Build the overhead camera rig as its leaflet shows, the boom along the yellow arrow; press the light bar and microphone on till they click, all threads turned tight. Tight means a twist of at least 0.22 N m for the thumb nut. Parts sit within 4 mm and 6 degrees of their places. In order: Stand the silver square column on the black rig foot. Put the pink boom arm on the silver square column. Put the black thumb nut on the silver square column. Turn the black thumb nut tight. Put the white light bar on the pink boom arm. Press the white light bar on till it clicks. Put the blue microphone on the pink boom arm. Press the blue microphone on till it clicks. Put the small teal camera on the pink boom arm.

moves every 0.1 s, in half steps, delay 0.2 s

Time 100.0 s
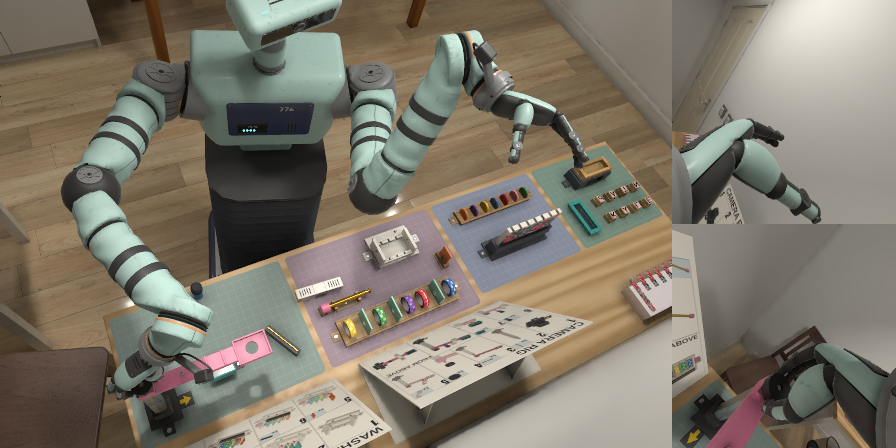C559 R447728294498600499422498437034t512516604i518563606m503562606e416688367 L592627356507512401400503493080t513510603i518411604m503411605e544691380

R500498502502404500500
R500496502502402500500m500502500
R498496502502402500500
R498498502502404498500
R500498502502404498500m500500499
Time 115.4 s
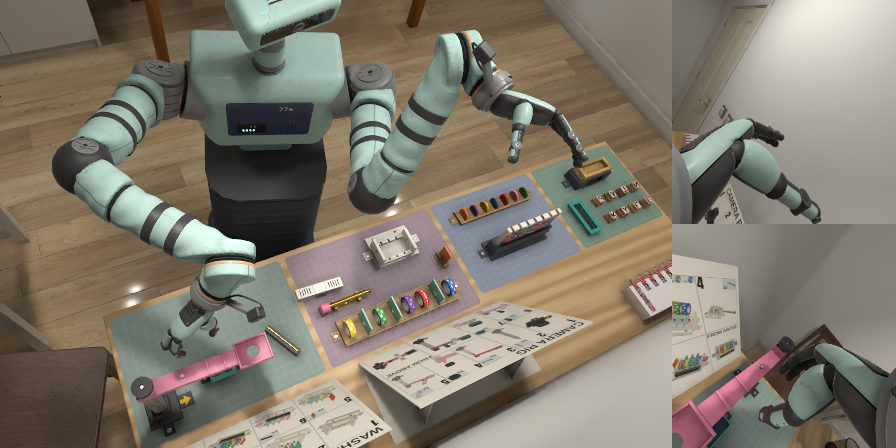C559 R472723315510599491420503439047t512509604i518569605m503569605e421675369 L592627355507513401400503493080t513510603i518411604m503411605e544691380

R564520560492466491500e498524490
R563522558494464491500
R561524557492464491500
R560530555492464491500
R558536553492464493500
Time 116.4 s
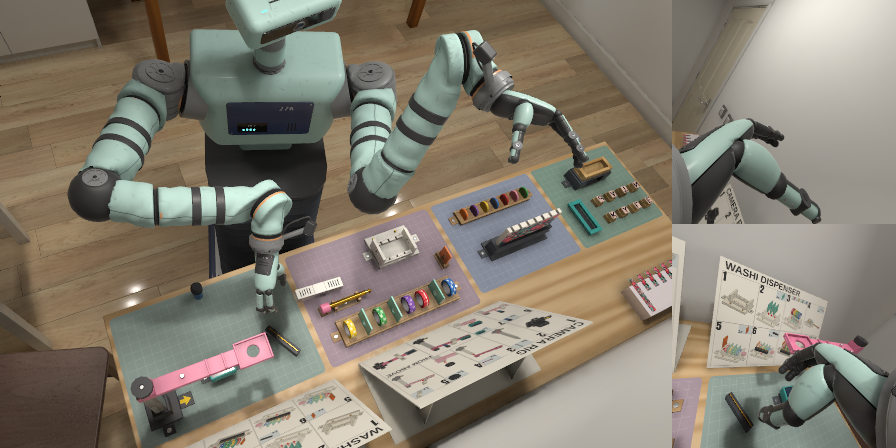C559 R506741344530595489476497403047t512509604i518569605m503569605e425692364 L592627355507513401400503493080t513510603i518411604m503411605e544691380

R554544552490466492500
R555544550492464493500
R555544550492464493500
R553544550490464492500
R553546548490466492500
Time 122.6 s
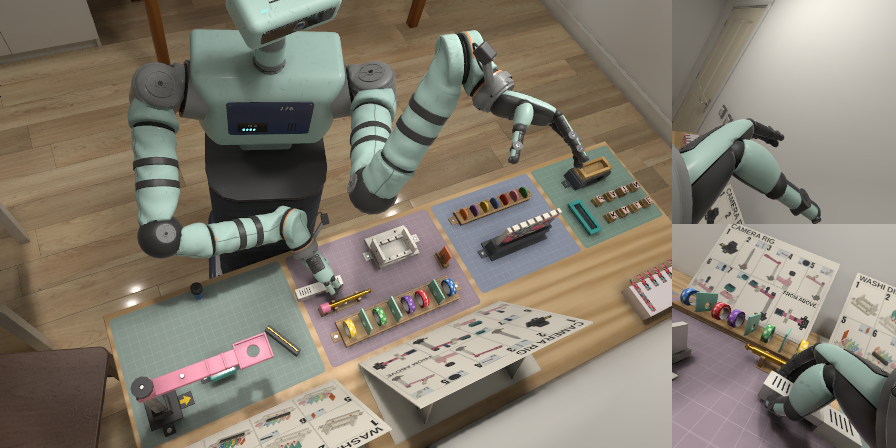C559 R539783370546589499534481408021t513522604i517556605m503556605e443731369 L592627355507513401400503493080t513510603i518411604m503411605e544691380

R545460542498524500500e570518524
R545470542498532500500e577532537
R517466515498534500500e548536533
R485456479498536500500e507542525
R461448451500536500500e484534512
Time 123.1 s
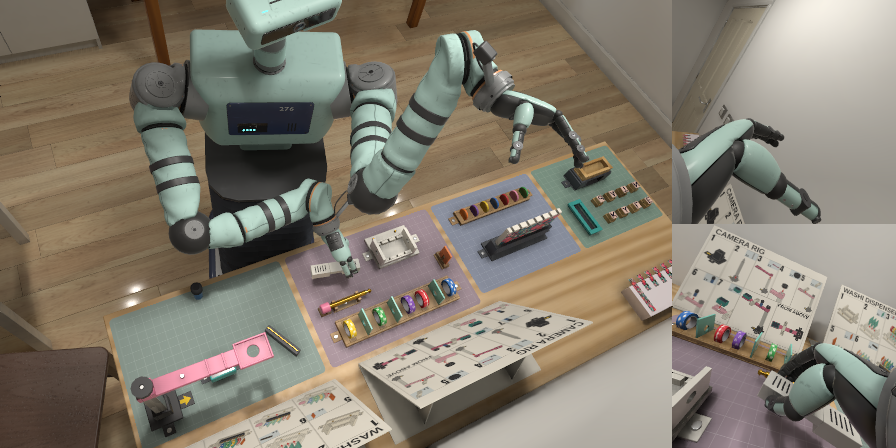C559 R548773377544589488512481403021t513522604i517556605m503556605e458736375 L592627356507512401400503493080t513510603i518411604m503411605e544691380

R446444436500534500500e473516499
R443444430498532500500e472504492
R443444430498532500500e476500493
R443444432498532500500e478502494
R443444432498532500500e483500495
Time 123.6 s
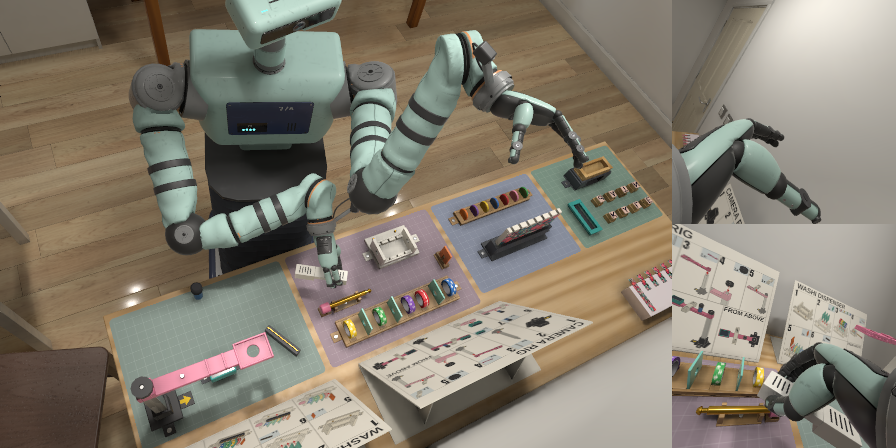C559 R535759360538589476482481403021t513522604i517556605m503556605e452740375 L592627355507513401400503493080t513510603i518411604m503411605e544691380

R443444432498532500500e489500496
R443444430498534500500e493498497
R443442430498534500500e505508505
R443442430496532501500e518522519
R443444432496532501500e529522523
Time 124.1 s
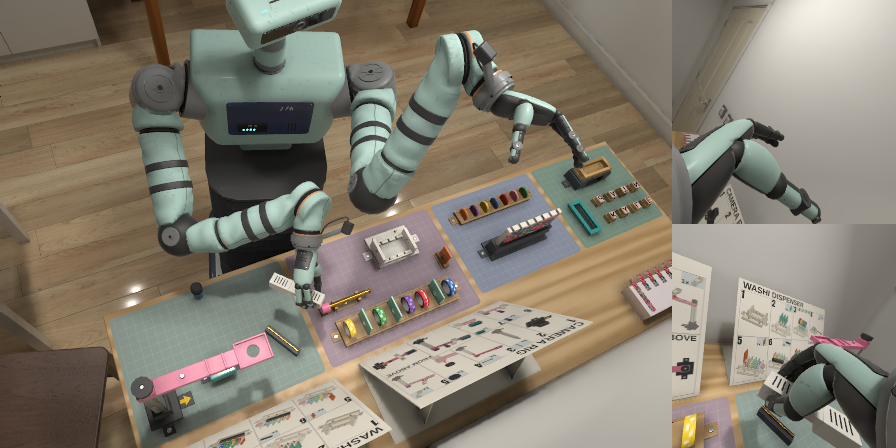C559 R519743341529589465454481413021t513522604i517556605m503556605e450741375 L592627355507513401400503493080t513510603i518411604m503411605e544691380

R443444432498532500500e533504513
R443444432498532502500e531486502
R441444433496534503500e525472493
R439446431496534501500e518464486
R436452430496534501500e510458481
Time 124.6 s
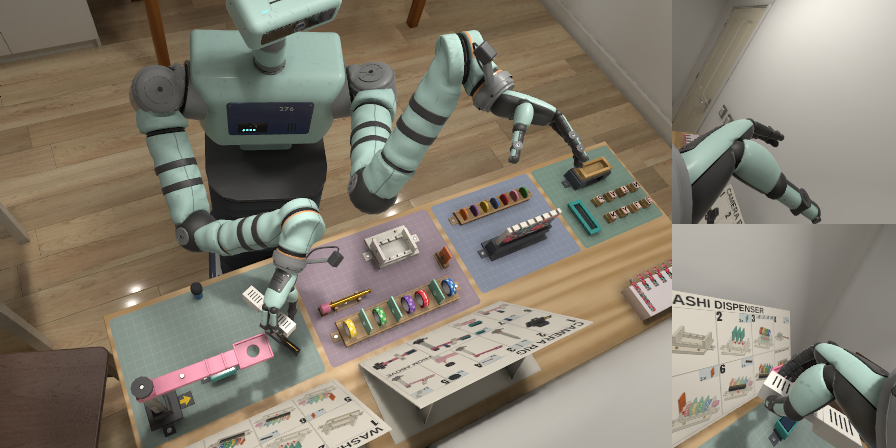C559 R503729321517589458431481430021t513522604i517556605m503556605e459742379 L592627355507513401400503493080t513510603i518411604m503411605e544691380

R432462430496532501500e502458479
R430474431496532501500e489458476
R434496438496528501500
R442514449498524500500
R463526469498514500500
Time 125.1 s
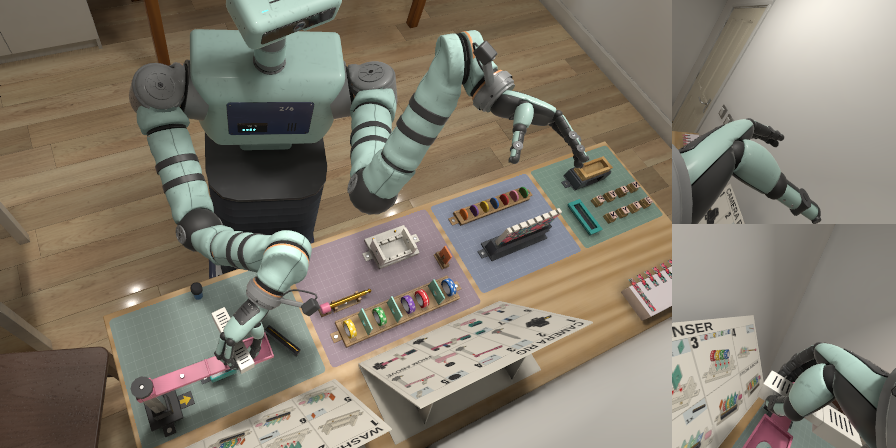C559 R486722302504589454414480454021t513522604i517556605m503556605e459732374 L592627355507513401400503493080t513510603i518411604m503411605e544691380

R481532488498506500500t500516496m501493498
R491520498
hold
hold
hold
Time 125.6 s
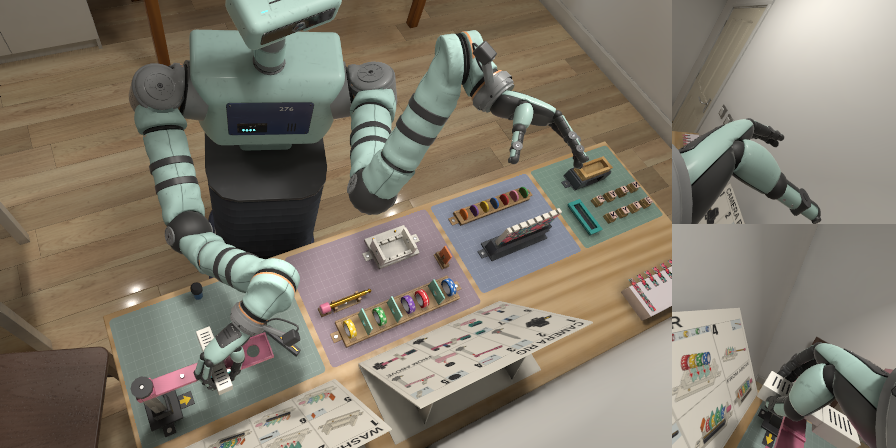C559 R480728297500589454411479460021t512521604i517555605m504555605e455733373 L592627355507513401400503493080t513510603i518411604m503411605e543691380

R498498502
R498500502500502500500
R498500502502502500500
R498498502504502499500
R500498500
R500500500502502500500t502517495
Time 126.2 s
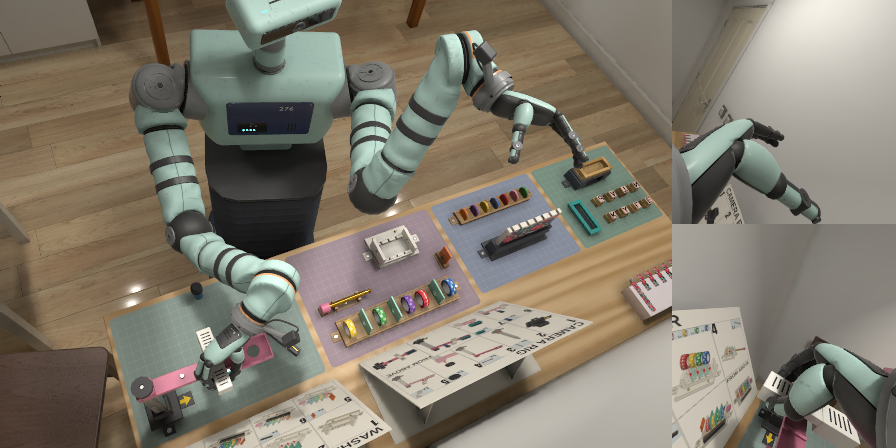C559 R480729297500589455410480460021t512521604i517555605m504555605e456732373 L592627355507513401400503493080t513510603i518411604m503411605e544691380

R498500502504502499500
R498500502
R498500502502502500500
R498502502504502499500
R498500502504502499500
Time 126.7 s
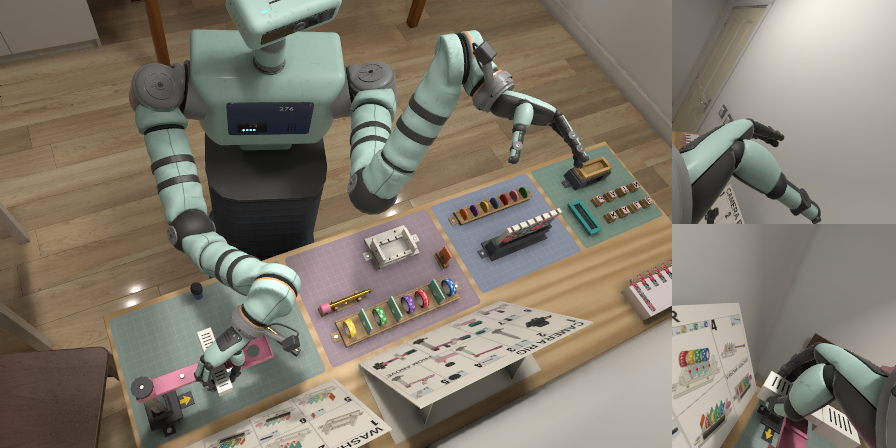C559 R480730297500590457410481461021t512521604i517555605m504555605e457731373 L592627355507513401400503493080t513510603i518411604m503411605e544691380

R498500502
R498500502502502500500
R498500502504502499500
R498500502504502499500
R498502502
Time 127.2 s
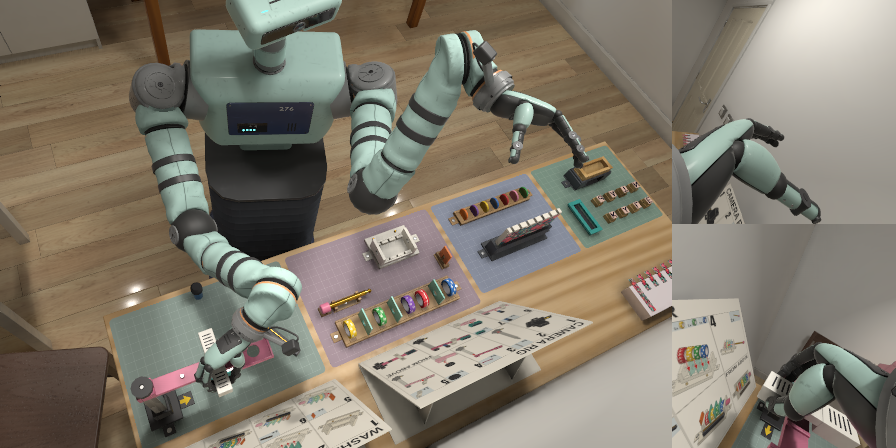C559 R480731297500592460409483463021t512521604i517555605m504555605e458730373 L592627355507513401400503493080t513510603i518411604m503411605e544691380

R498502502502500500500t503517495i500491497
R498504502
R498506502502500500500
R498508502
R498506502
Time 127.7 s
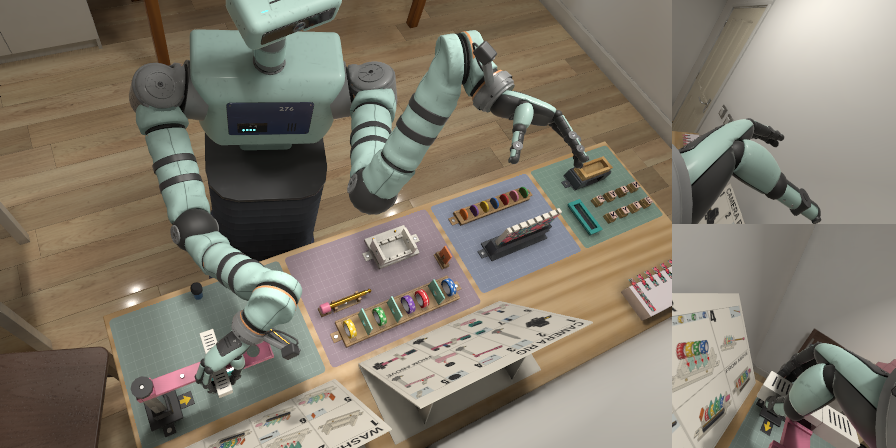C559 R481733297500592462408484463021t513521604i518555605m504555605e459730373 L592627355507513401400503493080t513510603i518411604m503411605e544691380

R498506502
R499506504
R499504504
hold
hold
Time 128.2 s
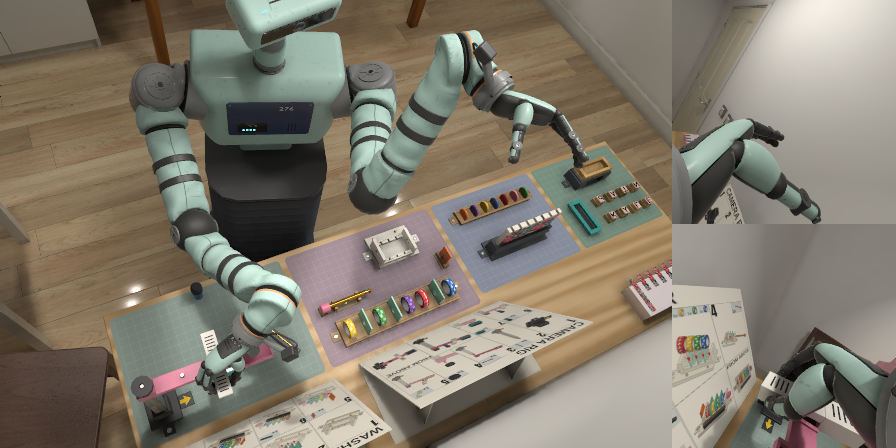C559 R481736297500593462408485463021t512521604i518555605m504555605e458732373 L592627355507513401400503493080t513510603i518411604m503411605e544691380

hold
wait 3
R497498505
hold
R499496504
hold
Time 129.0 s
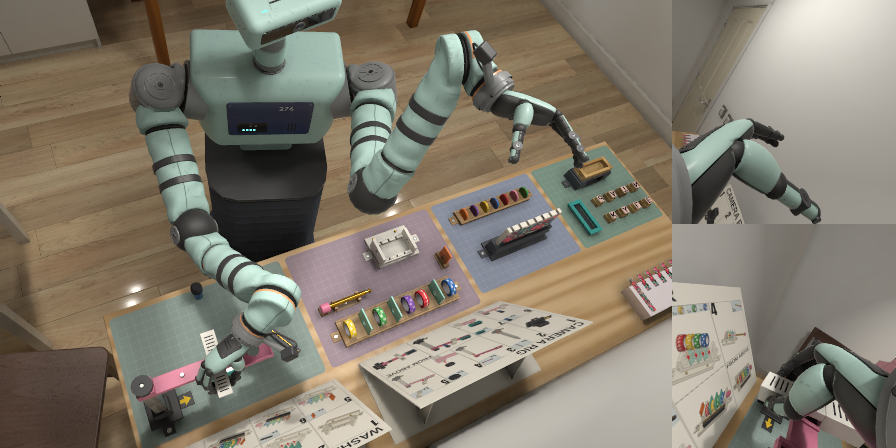C559 R480736297500593463408485463021t513521604i518555605m504555605e458732373 L592627355507513401400503493080t513510603i518411604m503411605e544691380

hold
R498496502498502500500
R498496502496500499500
R499496504496500499500
hold
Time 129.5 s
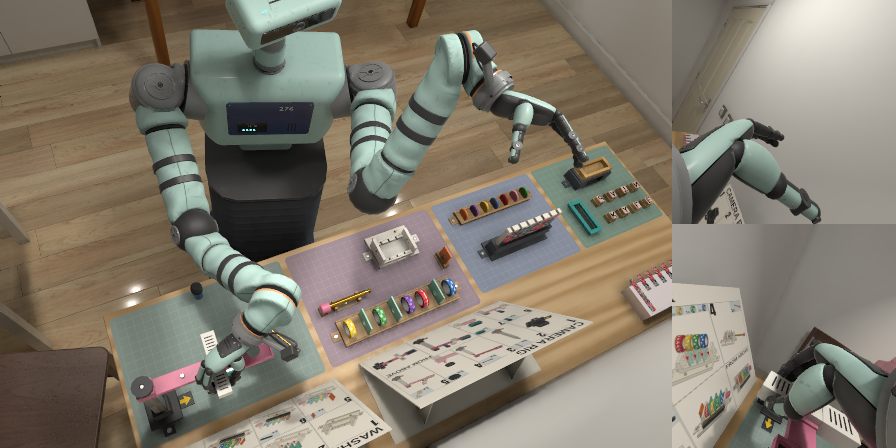C559 R480736297500592461408484463021t513521604i518555605m504555605e458732373 L592627355507513401400503493080t513510603i518411604m503411605e544691380

R499494504498500498500
R498494502496500499500
R498496502496500499500t503517495i499491498m499493497
R499496504496500499500
hold
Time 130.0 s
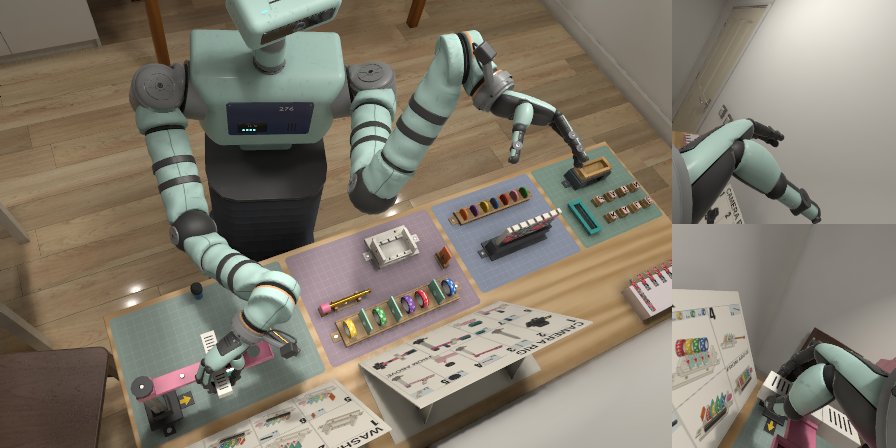C559 R480735297500591458408484464021t513521604i518555605m504555605e457734374 L592627355507513401400503493080t513510603i518411604m503411605e544691380

R499496504498500498500
R499498504498500498500
R498500502498500498500e489498494
R500500502
hold
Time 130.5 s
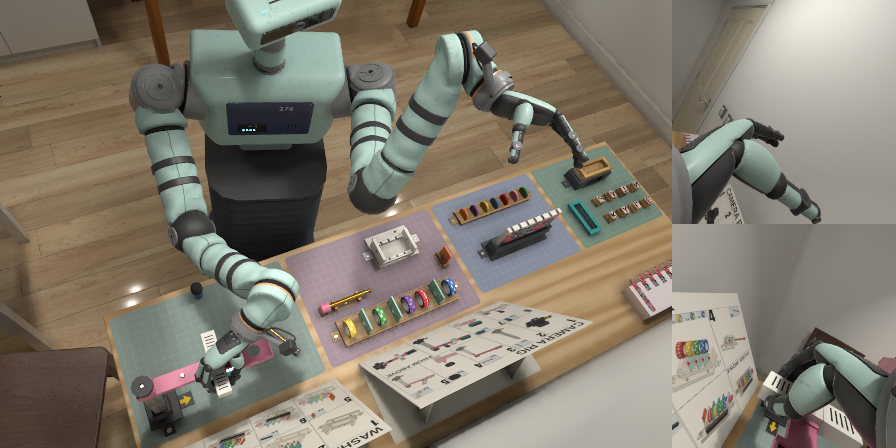C559 R480736297502590456408484464021t513522604i517556605m503555605e456735374 L592627355507513401400503493080t513510603i518411604m503411605e544691380

hold
Rt502513497i500492498m501495498
Rt501504499i500497499m500498499
Rt500499500i500501500m500501500
Rt500499500
Rt500498500i500502500m500502500
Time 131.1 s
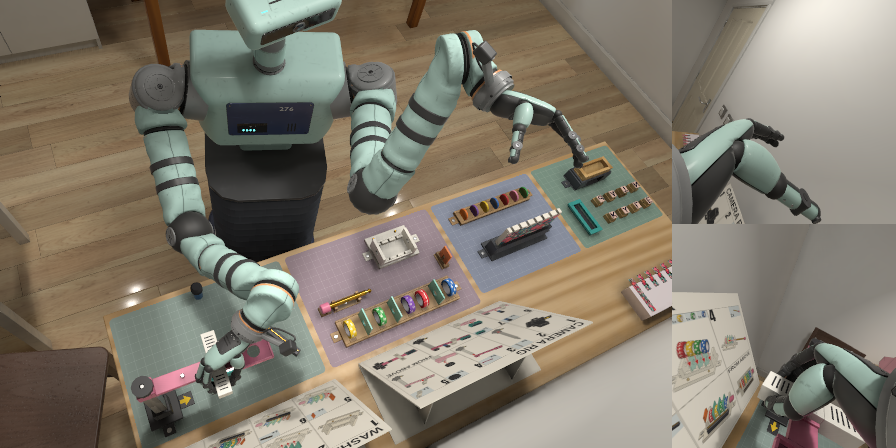C559 R480736297502590456408484464023t513521604i518556605m503556605e456735373 L592627355507513401400503493080t513510603i518411604m503411605e544691380

Rt500498500i500502500m500502500
Rt500495500i500506500m500507500
Rm500506500
hold
hold
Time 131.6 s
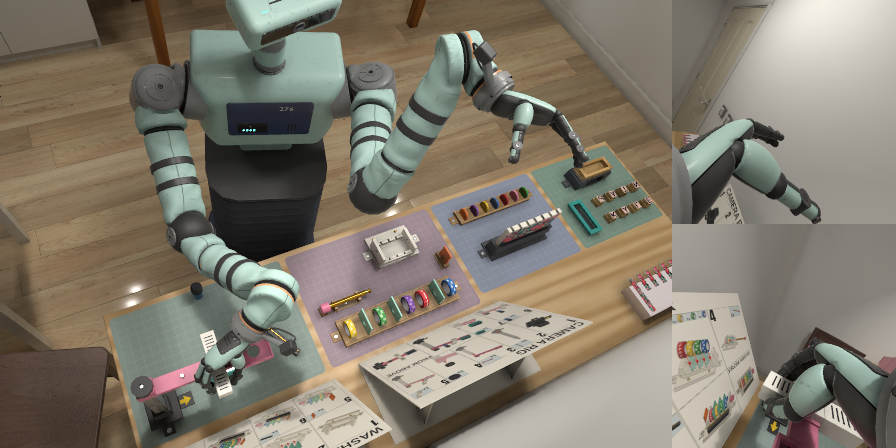C559 R481736297502590456408484464032t512517604i518561605m503561605e456735373 L592627355507513401400503493080t513510603i518411604m503411605e544691380

hold
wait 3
R498494502
R498478502
R495464505
R485464515
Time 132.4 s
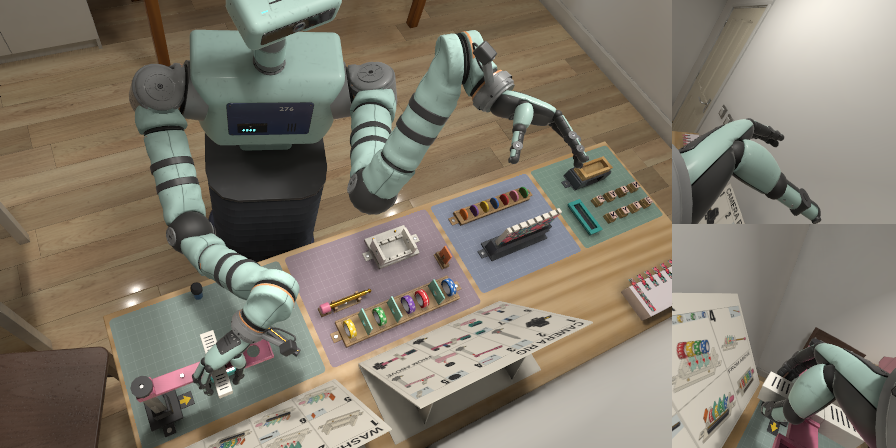C559 R480734297502590456408484464036t512515604i518563605m503564605e456734373 L592627355507513401400503493080t513510603i518411604m503411605e544691380

R475470526
R466484532
R462496532
R467504527e495534517
R477506519e499526515
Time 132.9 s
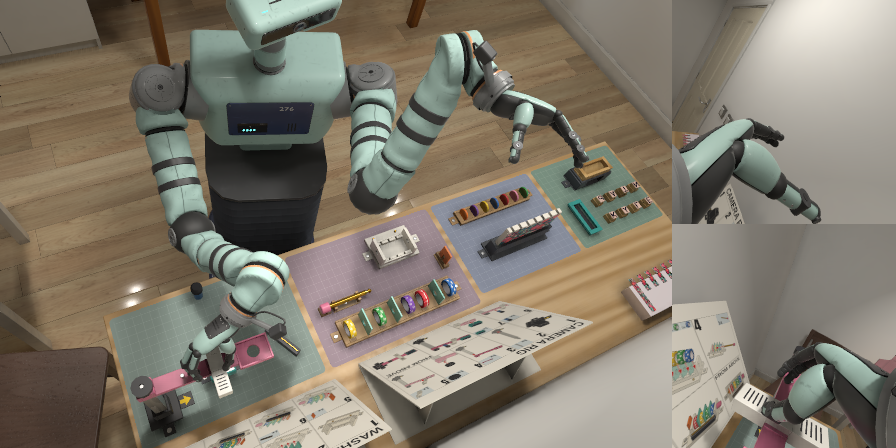C559 R474728303502590456408485464036t512515604i518563605m503564605e455739376 L592627355507513401400503493080t513510603i518411604m503411605e544691380

R488510511e500516510
R495510505e499510506
R498512502t500501500
R498516500
R498520498t497500500
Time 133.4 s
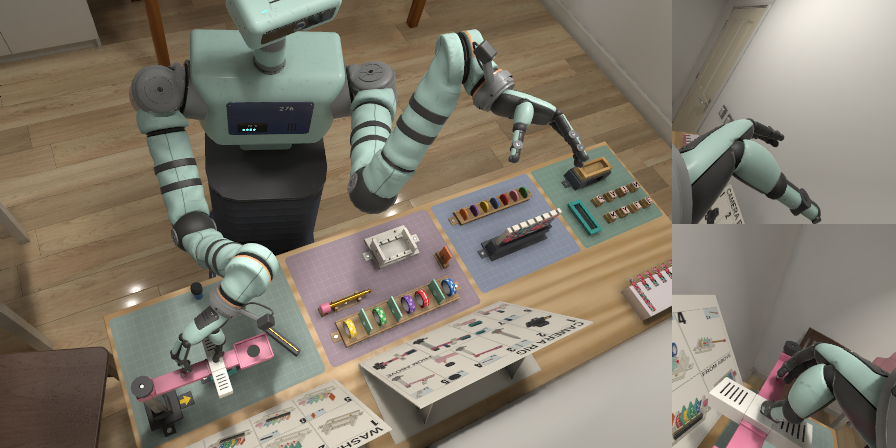C559 R471730306502589455408484464036t515515604i518563605m503564605e456744378 L592627356507512401400503493080t513510603i518411604m503411605e544691380

R497522496
R497520495500500502500t494497501
R497516495t492496501
R494504493t490496501
R494490493t489495501
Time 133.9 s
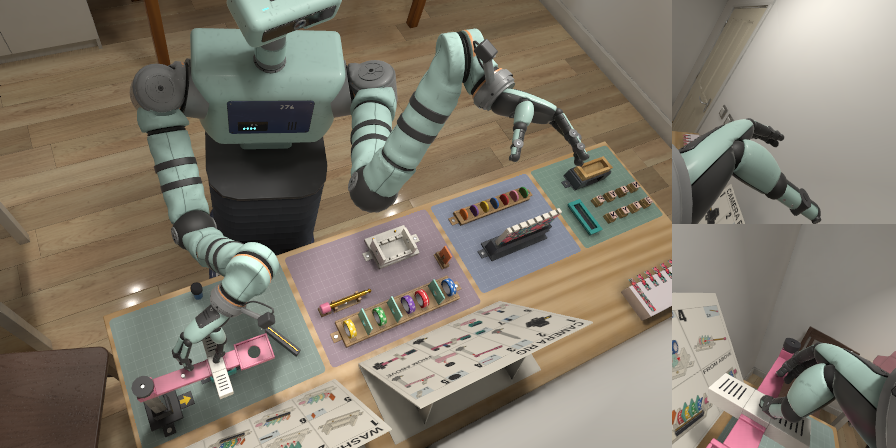C559 R471731307503589455408485464033t518518604i518563605m503564605e456744379 L592627356507512401400503493080t513510603i518411604m503411605e544692380

R497478496t489496501
R498472502t492497500
R499478506t499500500
R499488506t505501500
Rt505502500
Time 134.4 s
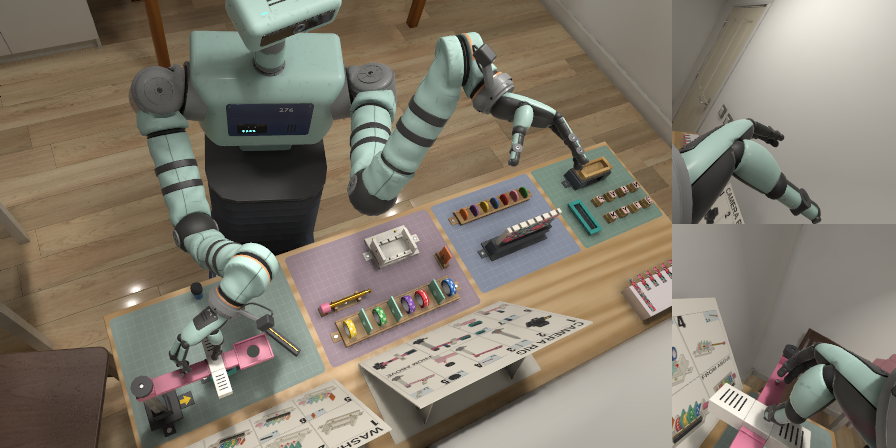C559 R470727305502590456408484464038t507513605i518563605m503564605e458742378 L592627355507513401400503493080t513510603i518411604m503411605e544691380

Rt504501500
hold
hold
hold
hold
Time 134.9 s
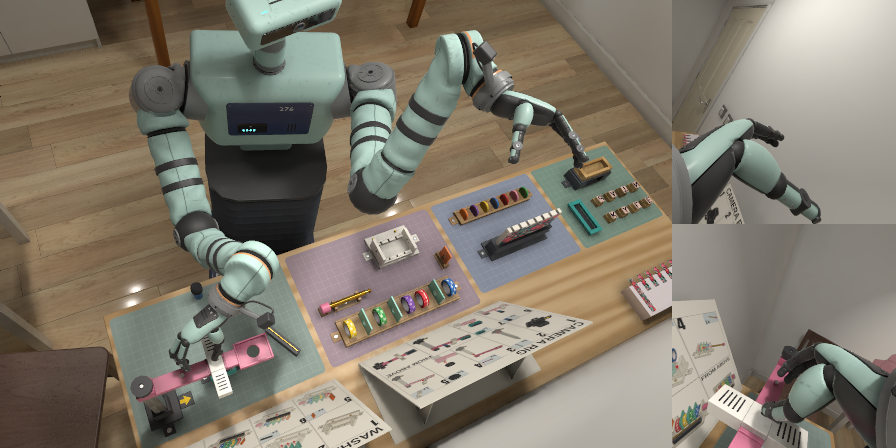C559 R471727305502590456408484464037t512515605i518563605m503564605e458741378 L592627355507513401400503493080t513510603i518411604m503411605e544691380

R500498502
hold
hold
hold
R493484508500494502500t500498500i500503500m501502500
R490472510499488504500
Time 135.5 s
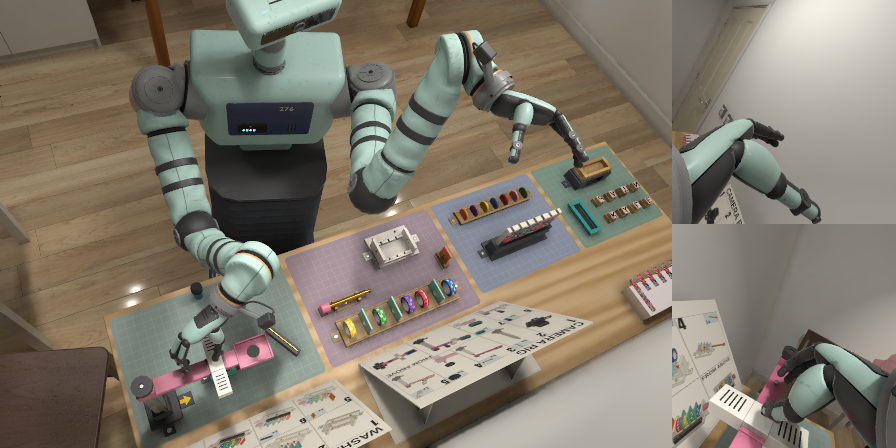C559 R471727305502590456408484464037t512515605i518563605m503564605e458741378 L592627355507513401400503493080t513510603i518411604m503411605e544691380

R485478515498482509500i500502500
R482488522499476513500m500501500
R479496525499472515500e449524500
R477500525499468515500e441524500
R475502528499468515500e439524502
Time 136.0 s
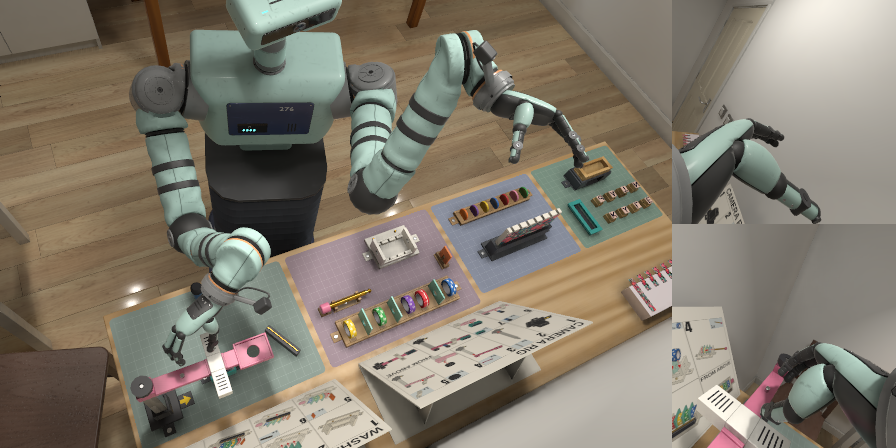C559 R468723309502589455417477450041t512513605i518566605m504566605e450745378 L592627355507513401400503493080t513510603i518411604m503411605e544691380

R477502527499468516500e439520502
R479502527499468516500e438516505
R481504528501468514500e434514508
R483508528501466514500e432512508
R485510528499466515500e431510510
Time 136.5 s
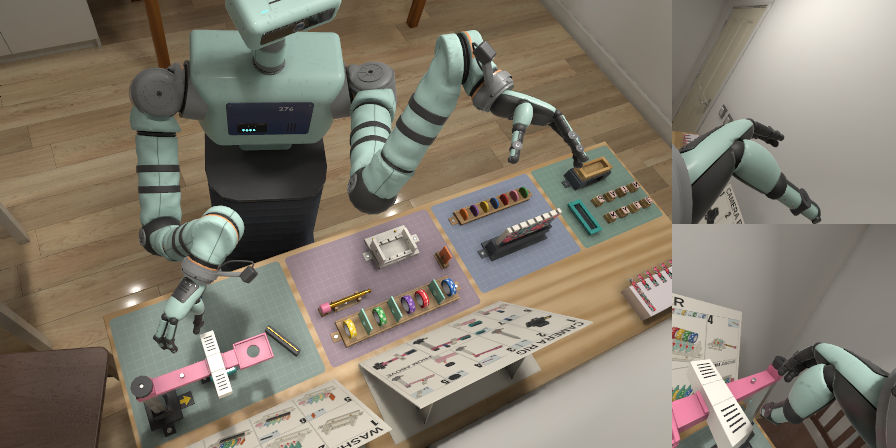C559 R462724316502589454440465428041t512513605i518566605m504566605e433751379 L592627355507513401400503493080t513510603i518411604m503411605e544691380

R490512529499468515500e431506512
R494514528499468516500
R496516527499468516500
R498518529501468514500
R498518529501466514500
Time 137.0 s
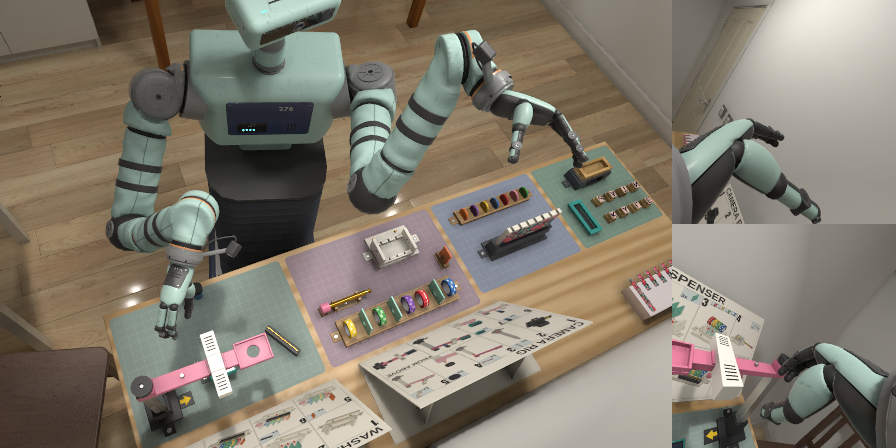C559 R459729323503589454472457414041t512513605i518566605m504566605e414753383 L592627355507513401400503493080t513510603i518411604m503411605e544691380

R496518527499466515500
R496518527499468515500
R498518529499468515500e438482525
R498518529499466515500
R497516527499466515500
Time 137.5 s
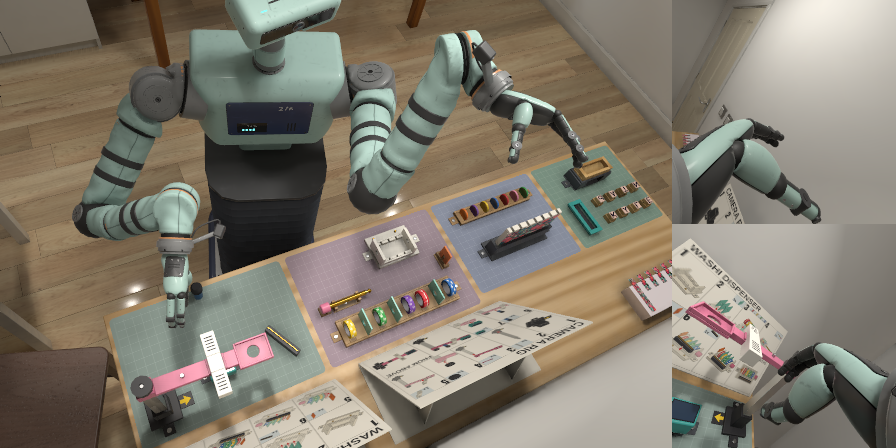C559 R458735331504589455506455411041t512513605i518566605m504566605e396750390 L591627355507513401400503493080t513510603i518411604m503411605e544691380

R497516527499468515500
R498518529499468515500
R498518529499466516500
R497518527499466516500
R497518527501468514500
